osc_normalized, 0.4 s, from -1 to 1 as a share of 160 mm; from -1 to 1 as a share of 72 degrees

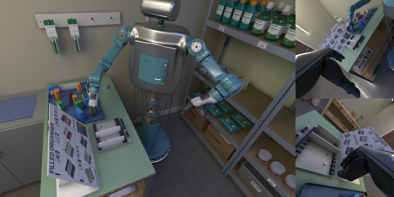R 449 -260 107, 14 -5 -99, 91 40 11, 14, tips 15 32 125, 21 61 126, 5 61 125. L 400 329 302, 0 0 -100, -42 91 0, 96, tips 15 12 123, 21 -106 124, 4 -106 125. Base. Camera 1032 282 857, -74 -24 -63, -36 93 6

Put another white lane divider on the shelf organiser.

[-0.378, -0.587, 0.038, -0.060, -0.015, -0.293, 0.70, 0.000, 0.000, 0.000, 0.000, 0.000, 0.000, 0.000, 0.000, 0.000, 0.000, 0.000, 0.000, 0.000, 0.000, 0.000, -1.00, 0.000, 0.000, 0.000, 0.000, 0.000, 0.000, 0.000, 0.000, 0.000, 0.000, 0.000, 0.000]
